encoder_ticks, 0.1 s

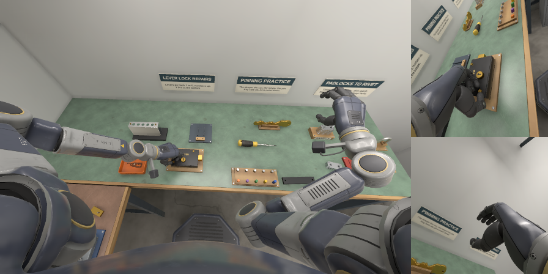R joints -37 17 89 123 50 -66 -53, 480 -358 354, 77 -4 -64, 64 -3 77, 50, tips 15 14 124, 21 79 126, 4 79 125, -12 80 122, -28 82 109. L joints 49 80 -146 94 -39 -4 112, 393 170 35, 0 -1 -100, -58 82 -1, 6, tips 17 -32 106, 18 -62 108, 6 -44 74, -10 -40 66, -21 -39 59. Torso joints 772. Base. Head 3 58. Camera 103 3 739, 53 3 -85, 5 -100 0
1621,2245,3060,3452,2612,1295,1444,50,15,14,124,21,79,126,4,79,125,-12,80,122,-28,82,109,2611,2963,383,3121,1607,2001,3318,6,17,-32,106,18,-62,108,6,-44,74,-10,-40,66,-21,-39,59,772,0,0,2048,2084,2708

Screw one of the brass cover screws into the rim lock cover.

1619,2246,3064,3451,2613,1294,1442,50,15,14,124,21,80,126,4,79,125,-12,80,122,-27,82,109,2618,2956,382,3139,1815,1953,3140,6,17,-32,106,18,-63,108,6,-44,74,-10,-40,66,-21,-39,59,773,0,0,2048,2084,2708
